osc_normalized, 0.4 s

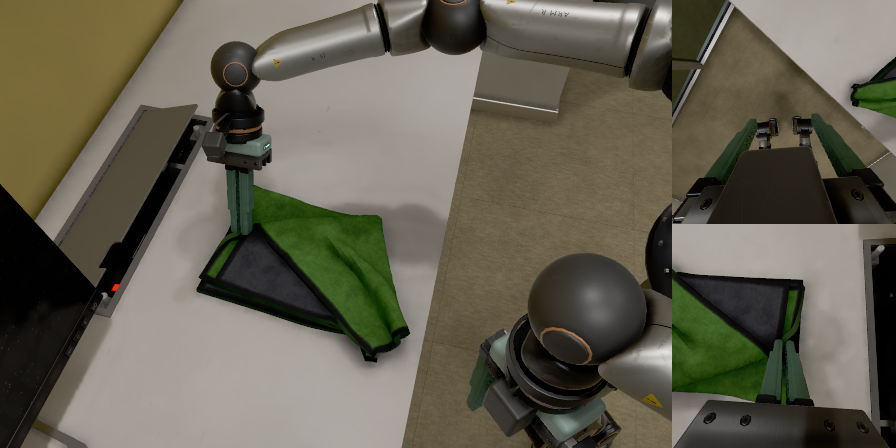R 531 -510 25, 25 35 -90, 65 -75 -11, 4. L 473 -31 213, 0 0 -100, 0 -100 0, 80. Camera 708 74 798, -30 -53 -79, -86 50 0

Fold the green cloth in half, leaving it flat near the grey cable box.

[0.038, -0.048, -0.005, 0.006, 0.006, -0.001, 0.20, 0.000, 0.000, 0.000, 0.000, 0.000, 0.000, -1.00]
